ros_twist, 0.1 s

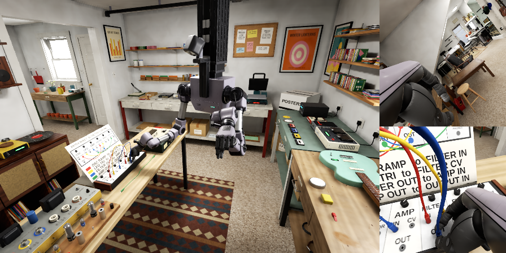R 505 -420 897, 59 9 -80, -16 -96 -22, 0, tips 10 36 124, 21 56 126, 5 45 63, -12 43 56, -28 40 51. L 565 393 1255, 43 21 -88, -84 -26 -47, 7, tips 15 -31 124, 22 -62 125, 5 -43 74, -11 -40 66, -27 -37 59. Base. Camera 1177 719 1678, -72 -58 -38, -62 79 -3

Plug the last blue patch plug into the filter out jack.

right_twist: {linear: {x: -0.001, y: 0.000, z: 0.030}, angular: {x: 0.00, y: 0.00, z: 0.00}}
right_gripper: {position: 0.003}
right_thumb: {thumb_x: -0.001, thumb_y: -0.014, thumb_z: 0.000}
right_index: {index_x: 0.001, index_y: 0.010, index_z: 0.000}
right_middle: {middle_x: 0.000, middle_y: 0.000, middle_z: 0.000}
right_ring: {ring_x: 0.000, ring_y: 0.000, ring_z: 0.000}
right_little: {little_x: 0.000, little_y: 0.000, little_z: 0.000}
left_twist: {linear: {x: 0.000, y: 0.000, z: 0.000}, angular: {x: 0.00, y: 0.00, z: 0.00}}
left_gripper: {position: 0.007}
left_thumb: {thumb_x: 0.000, thumb_y: 0.000, thumb_z: 0.000}
left_index: {index_x: 0.000, index_y: 0.000, index_z: 0.000}
left_middle: {middle_x: 0.000, middle_y: 0.000, middle_z: 0.000}
left_ring: {ring_x: 0.000, ring_y: 0.000, ring_z: 0.000}
left_little: {little_x: 0.000, little_y: 0.000, little_z: 0.000}
cmd_vel: {linear: {x: 0.000, y: 0.000}, angular: {z: 0.00}}
